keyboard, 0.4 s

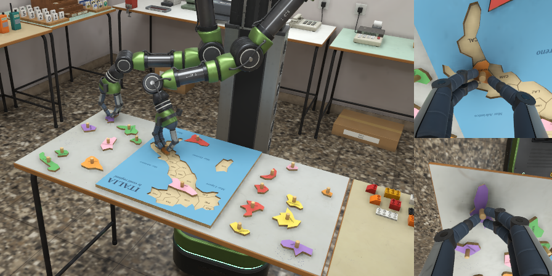R -352 798 1584, 3 99 -13, 97 -5 -23, 4, tips 0 -12 146, 12 11 147, -12 7 146. L -101 794 1331, -1 100 3, 77 3 -64, 16, tips 0 17 145, 12 -16 147, -12 -15 146. Base. Camera 828, 3 49 87, 100 -6 0

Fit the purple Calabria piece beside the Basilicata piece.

R> d1 r26 s3 x4 L> d3 r24 s2
